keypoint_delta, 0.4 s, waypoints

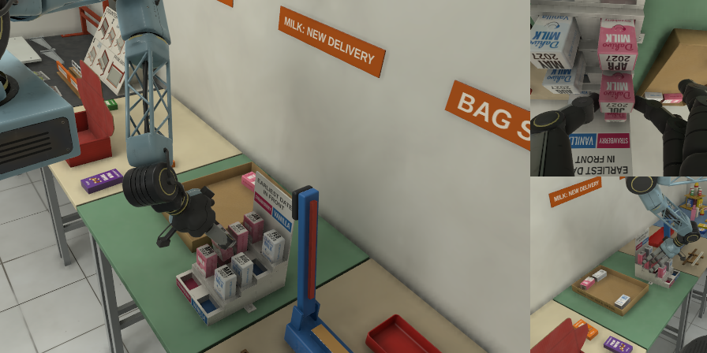R -45 770 865, 49 77 41, -60 -4 80, 41, tips 0 -37 175, 30 94 176, 0 28 178, -30 95 176. Camera 925, 5 57 82, 100 -8 0

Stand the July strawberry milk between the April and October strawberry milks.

R497513498489502511507504487t500508498i500501500m500487496r500500500
